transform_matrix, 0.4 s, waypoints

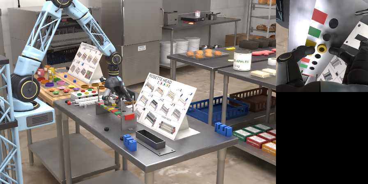R 592 -18 98, -4 -2 -100, 96 28 -4, 40, tips 0 -33 157, 30 120 161, 0 30 160, -30 120 161. Base. Camera -588 -1901 841, 56 78 -29, 81 -59 0
matrix: -0.278 0.960 -0.040 0.592 0.961 0.277 -0.020 -0.018 -0.008 -0.044 -0.999 0.098; gripper: 0.040; thumb: 0.000 -0.033 0.157; index: 0.030 0.120 0.161; middle: 0.000 0.030 0.160; ring: -0.030 0.120 0.161
base: 0.000 0.000 0.000

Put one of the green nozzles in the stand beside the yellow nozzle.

matrix: -0.191 0.981 -0.040 0.596 0.981 0.191 -0.016 -0.001 -0.008 -0.043 -0.999 0.169; gripper: 0.042; thumb: 0.000 -0.034 0.158; index: 0.030 0.125 0.157; middle: 0.000 0.031 0.160; ring: -0.030 0.124 0.158
